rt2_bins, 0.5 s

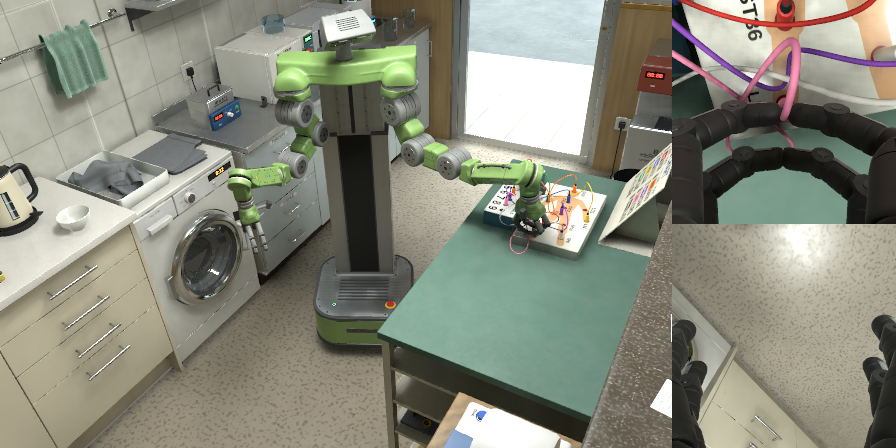R 396 -342 818, -2 3 -100, 87 48 0, 126, tips 18 -74 147, 18 74 147, -18 74 147, -18 -74 147. L 433 633 866, -16 14 -98, 64 77 1, 3, tips 18 10 129, 18 -9 129, -18 -6 129, -18 6 129. Base. Camera 2125 267 2111, -81 -14 -57, -11 99 -9

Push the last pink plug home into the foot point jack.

0 128 127 128 128 128 128 0 128 128 128 128 128 128 128 128 128 128 128 128 128 126 118 128 128 128 255 128 127 127 128 129 127 128 129 127 128 126 127 128 128 128
